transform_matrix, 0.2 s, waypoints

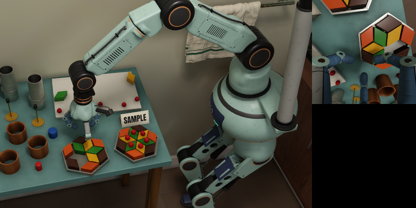R 565 74 68, 1 0 -100, 82 57 1, 46, tips 0 -31 132, 27 16 133, -27 16 133. Base. Camera 638 1125 1248, -21 -68 -70, -97 22 8
matrix: -0.571 0.821 0.009 0.565 0.821 0.571 0.004 0.074 -0.002 0.009 -1.000 0.068; gripper: 0.046; thumb: 0.000 -0.031 0.132; index: 0.027 0.016 0.133; middle: -0.027 0.016 0.133
base: 0.000 0.000 0.000

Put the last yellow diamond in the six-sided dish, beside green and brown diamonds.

matrix: -0.520 0.854 0.008 0.532 0.854 0.520 0.003 0.031 -0.002 0.009 -1.000 0.071
